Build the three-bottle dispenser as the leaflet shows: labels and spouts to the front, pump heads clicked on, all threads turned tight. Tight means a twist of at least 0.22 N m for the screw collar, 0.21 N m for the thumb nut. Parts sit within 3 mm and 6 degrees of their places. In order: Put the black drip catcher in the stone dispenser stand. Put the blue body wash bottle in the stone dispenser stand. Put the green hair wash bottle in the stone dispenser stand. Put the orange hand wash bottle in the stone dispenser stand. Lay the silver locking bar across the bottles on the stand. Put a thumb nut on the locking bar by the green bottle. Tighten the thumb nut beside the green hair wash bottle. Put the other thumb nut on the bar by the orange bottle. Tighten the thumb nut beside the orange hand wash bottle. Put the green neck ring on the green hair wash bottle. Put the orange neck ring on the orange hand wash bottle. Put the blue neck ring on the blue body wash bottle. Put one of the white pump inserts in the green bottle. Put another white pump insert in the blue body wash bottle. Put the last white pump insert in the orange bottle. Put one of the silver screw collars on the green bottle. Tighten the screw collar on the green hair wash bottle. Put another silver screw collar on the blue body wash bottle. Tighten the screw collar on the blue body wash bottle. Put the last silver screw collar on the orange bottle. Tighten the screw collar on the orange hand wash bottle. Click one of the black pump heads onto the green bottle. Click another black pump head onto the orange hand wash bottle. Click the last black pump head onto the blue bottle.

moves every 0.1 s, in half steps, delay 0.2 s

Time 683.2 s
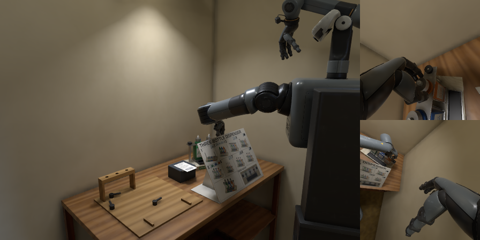C513 R640488563535592482490522597096t517487622i529606623m506607625r482607621e701466508 L571616645499600499458499409040t517482624i526426624m506427624r487459559e538558538

L499498503503400501500t500499500r500500503
L503498501503398501500
L503498501501398502500
L501500502499398503500
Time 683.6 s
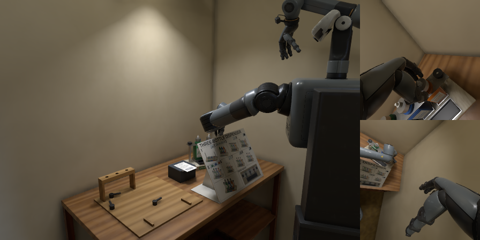C513 R640488563535592482490522597096t517487622i529606623m506607625r482607621e701466508 L571616645501600500526500403041t517482624i526425624m506425624r487460566e543568537

L500500500499398503500
L502498499499400503500
L503498498498406501500
L502498496498442501500
